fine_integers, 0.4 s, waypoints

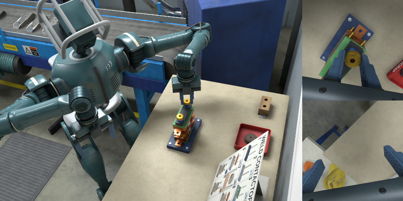R 385 -158 276, 0 0 -100, 0 100 0, 110. L 354 265 170, 0 0 -100, 60 80 0, 27. Base. Camera 1063 -327 1076, -62 37 -69, 59 80 -11
38526,-15811,27642,-11,31413,9,11000,35359,26526,17032,-9893,-29783,-10,2737,0,0,0

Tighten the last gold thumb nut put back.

38542,-15785,27655,-8,31418,5,11000,35416,26603,17035,-10560,-29553,-13,3736,-8,-1,1
